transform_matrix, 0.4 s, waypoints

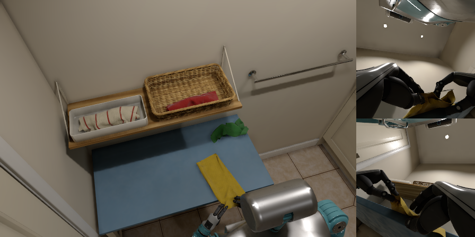R 343 -40 -7, 66 73 -18, 12 13 98, 20, tips 15 30 124, 21 64 125, 5 66 125. L 327 32 13, 53 -85 -7, -4 6 -100, 0, tips 15 -39 125, 22 -51 126, 3 -45 124. Base. Camera -85 346 1386, 60 -14 -79, -27 -96 -3
right matrix: -0.744 0.118 0.657 0.343 0.668 0.129 0.733 -0.040 0.002 0.985 -0.175 -0.007; gripper: 0.020; thumb: 0.015 0.030 0.124; index: 0.021 0.064 0.125; middle: 0.005 0.066 0.125
left matrix: -0.848 -0.037 0.529 0.327 -0.530 0.064 -0.845 0.032 -0.003 -0.997 -0.074 0.013; gripper: 0.000; thumb: 0.015 -0.039 0.125; index: 0.022 -0.051 0.126; middle: 0.003 -0.045 0.124
base: 0.000 0.000 0.000

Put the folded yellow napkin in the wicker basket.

right matrix: -0.744 0.118 0.657 0.344 0.668 0.130 0.733 -0.040 0.002 0.984 -0.176 -0.009; gripper: 0.018; thumb: 0.015 0.031 0.124; index: 0.021 0.065 0.126; middle: 0.005 0.065 0.125
left thumb: 0.020 -0.079 0.102; index: 0.017 -0.022 0.110; middle: 0.005 -0.037 0.118
